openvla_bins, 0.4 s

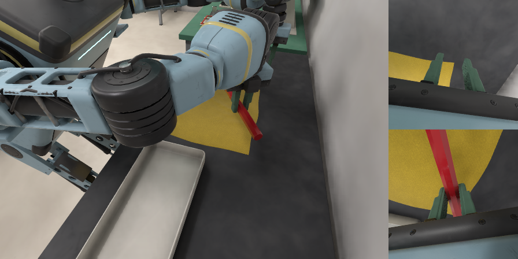R 127 -63 597, -2 70 71, 97 -16 18, 21. L 234 -234 735, -1 71 71, 95 23 -22, 36. Camera 444, 1 -70 -71

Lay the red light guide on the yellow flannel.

122 115 164 127 168 170 1 128 128 128 128 128 128 83
